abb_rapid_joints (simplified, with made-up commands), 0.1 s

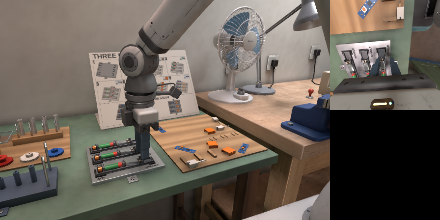R joints -44 18 118 1 44 130, 379 309 895, 0 1 -100, -100 -7 0, 28. Torso joints 417. Camera -95 420 1172, 89 -32 -33, -34 -94 0
MoveAbsJ [-43.9,17.8,117.9,0.5,44.2,129.6], v10, fine, tool0;
g_MoveTo 27.6;
Set_torso [417.2];

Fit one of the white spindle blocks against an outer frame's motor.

MoveAbsJ [-40.1,11.7,126.7,-0.2,41.7,125.9], v400, fine, tool0;
